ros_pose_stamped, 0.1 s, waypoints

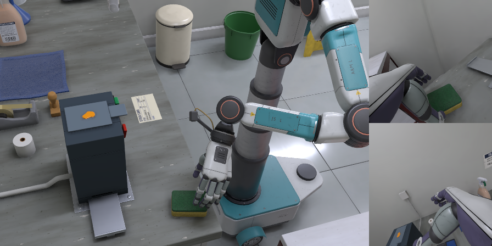R 511 -29 455, 39 81 -43, 91 -41 4, 93, tips 15 -10 122, 21 103 119, 4 105 123, -13 105 119, -28 101 98. L 431 444 83, 35 0 -94, -27 -96 -10, 82, tips 15 1 122, 21 -96 121, 4 -97 123, -12 -97 120, -28 -96 102. Camera 704 1041 1004, -24 -65 -72, -95 30 5
right_pose: {position: {x: 0.5106, y: -0.0294, z: 0.4549}, orientation: {x: -0.706, y: -0.468, z: -0.456, w: 0.274}}
right_gripper: {position: 0.0931}
right_thumb: {thumb_x: 0.0148, thumb_y: -0.0097, thumb_z: 0.1220}
right_index: {index_x: 0.0213, index_y: 0.1034, index_z: 0.1191}
right_middle: {middle_x: 0.0039, middle_y: 0.1051, middle_z: 0.1229}
right_ring: {ring_x: -0.0126, ring_y: 0.1054, ring_z: 0.1195}
right_little: {little_x: -0.0284, little_y: 0.1015, little_z: 0.0984}
left_pose: {position: {x: 0.4311, y: 0.4445, z: 0.0831}, orientation: {x: -0.973, y: 0.145, z: -0.175, w: 0.028}}
left_gripper: {position: 0.0819}
left_thumb: {thumb_x: 0.0152, thumb_y: 0.0008, thumb_z: 0.1221}
left_index: {index_x: 0.0211, index_y: -0.0957, index_z: 0.1214}
left_middle: {middle_x: 0.0041, middle_y: -0.0965, middle_z: 0.1229}
left_ring: {ring_x: -0.0124, ring_y: -0.0965, ring_z: 0.1196}
left_little: {little_x: -0.0284, little_y: -0.0957, little_z: 0.1015}

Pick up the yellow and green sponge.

right_pose: {position: {x: 0.5108, y: -0.0291, z: 0.4546}, orientation: {x: -0.706, y: -0.468, z: -0.456, w: 0.274}}
left_pose: {position: {x: 0.4516, y: 0.4433, z: 0.0331}, orientation: {x: -0.974, y: 0.142, z: -0.175, w: 0.027}}
left_gripper: {position: 0.0817}
left_thumb: {thumb_x: 0.0150, thumb_y: 0.0014, thumb_z: 0.1221}
left_index: {index_x: 0.0212, index_y: -0.0948, index_z: 0.1213}
left_middle: {middle_x: 0.0040, middle_y: -0.0967, middle_z: 0.1229}
left_ring: {ring_x: -0.0125, ring_y: -0.0970, ring_z: 0.1196}
left_little: {little_x: -0.0284, little_y: -0.0955, little_z: 0.1021}
